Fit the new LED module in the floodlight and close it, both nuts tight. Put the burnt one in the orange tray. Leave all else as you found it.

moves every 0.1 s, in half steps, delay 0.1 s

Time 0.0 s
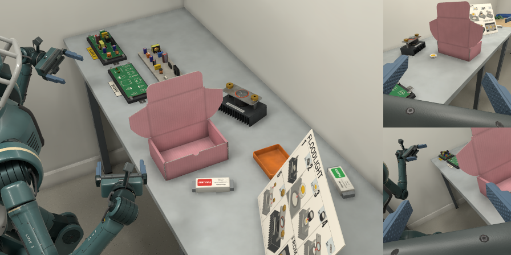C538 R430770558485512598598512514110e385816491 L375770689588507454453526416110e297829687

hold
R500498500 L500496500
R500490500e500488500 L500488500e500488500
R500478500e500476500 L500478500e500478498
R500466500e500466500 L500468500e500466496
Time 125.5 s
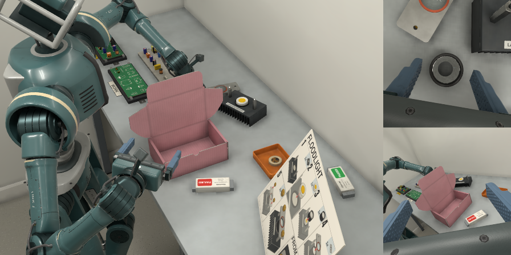C538 R463720514531512594594512467110e394766475 L491807684536590523553500415072e422727720

hold
L504520500
L506542501
L504548502
L502538500
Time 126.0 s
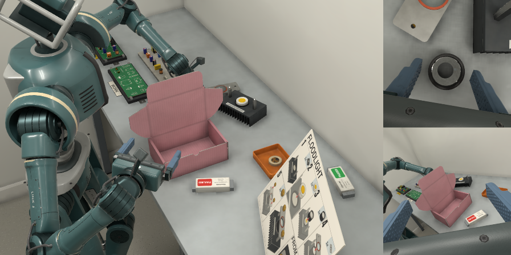C538 R463720514531512594594512467110e394766475 L491811684536590523553501415072e423729719

L500522498
hold
hold
L500498502500500500496
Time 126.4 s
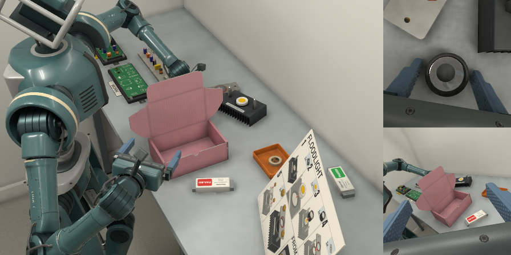C538 R463720514531512594594512467110e394766475 L491816684536590523553500415072e424731718

hold
L500500500500500500496
L500500500500500500496
L500500500500500500496
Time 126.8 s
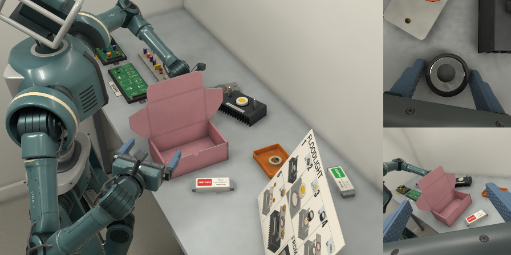C538 R463720514531512594594512467110e394766475 L491816684536590523553500415067e424731719

L500500500500500500496
L500500500500500500496
L500500500500500500496
L500500500500500500496
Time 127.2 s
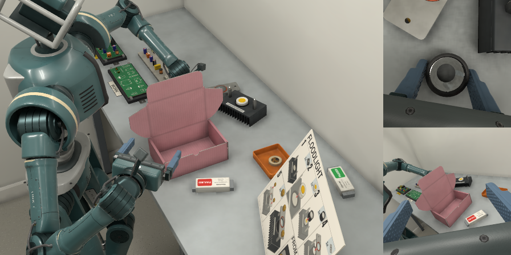C538 R463720514531512594594512467110e394766475 L491816684536590523553500415059e424731719

L500500500500500500496
hold
L500500500500500500496
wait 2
L500478500
L502452498500502500500
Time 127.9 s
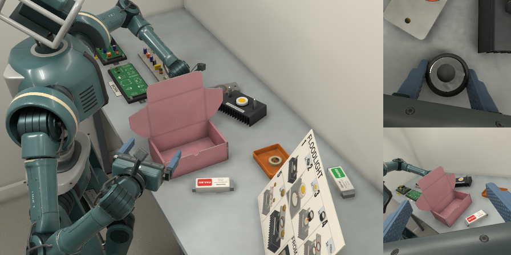C538 R463720514531512594594512467110e394766475 L491816684536590523553500415055e424731719

L510422497500508502500
L522404494498518502500
L545404488496536504500
L566418481497556506500
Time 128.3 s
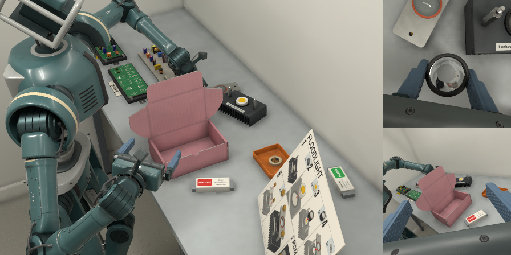C538 R463720514531512594594512467110e394766475 L493804683536591522550501413055e421726721

L588444475498574504500e531494491
L598472472498584500500
L602498472497586494500
L598520474497584490500
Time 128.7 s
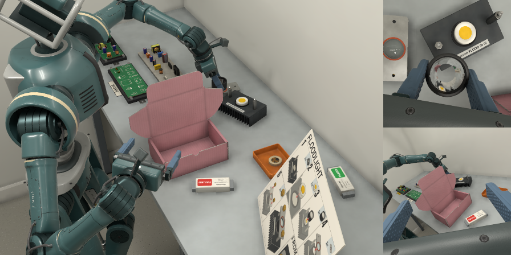C538 R463720514531512594594512467110e394766475 L511789678538593500500500400055e427724719

L574538481499564490500
L545552490499538492500
L518542496499518494500
L504520500
